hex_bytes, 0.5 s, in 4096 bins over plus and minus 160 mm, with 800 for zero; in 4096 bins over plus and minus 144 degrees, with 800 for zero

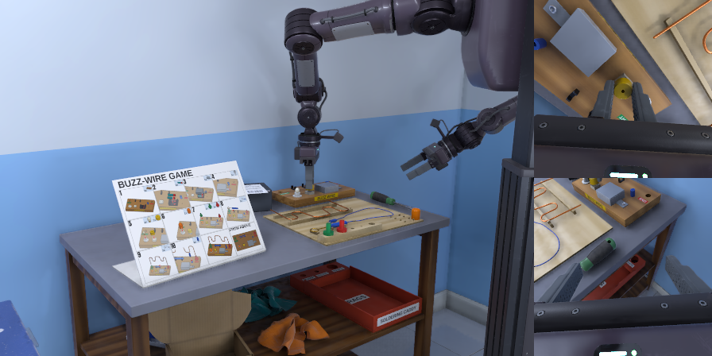R 440 370 1649, -84 54 7, 9 0 100, 110. L 130 401 1608, 2 100 -1, -19 0 -98, 23. Base. Camera 459, 0 23 97, 100 0 0

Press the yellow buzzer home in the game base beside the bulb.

80180080480080080000083E7EF803800800800D9B8007FE801
